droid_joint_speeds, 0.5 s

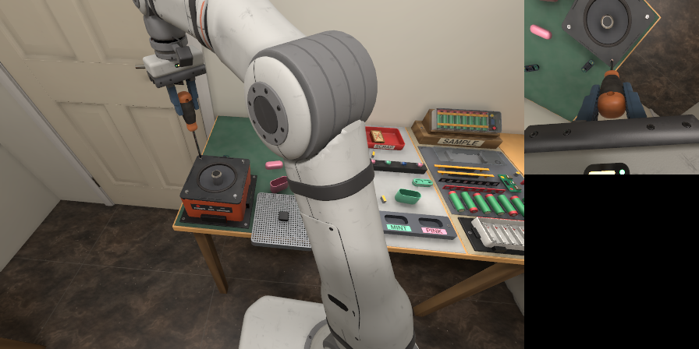R joints -45 26 65 0 89 0, 471 409 269, 0 0 -100, -71 70 0, 31. Torso joints 352. Base. Head 8 48. Camera 1 161 580, 66 9 -74, 14 -99 0

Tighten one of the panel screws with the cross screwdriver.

[0.01, -0.01, 0.01, 0.00, 0.01, 2.13, 0.80, 0.000, 0.000, 0.000, 0.000, 0.00, 0.00]
